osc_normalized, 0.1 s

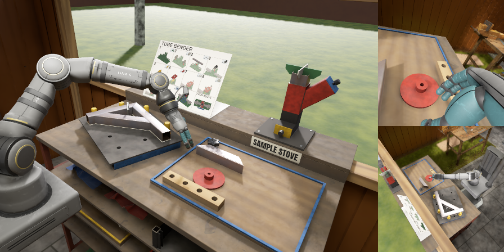R 499 -274 122, 35 -21 -91, -64 -77 -7, 43, tips 13 12 105, 17 67 105, 3 67 105. Base. Camera -133 -716 604, 72 50 -48, 59 -81 4

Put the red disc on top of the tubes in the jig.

[-0.027, -0.125, -0.065, -0.002, 0.031, 0.166, -0.09, 0.000, 0.000, 0.000, 0.000, 0.000, 0.000, 0.000, 0.000, 0.000, 0.000, 0.000, 0.000]
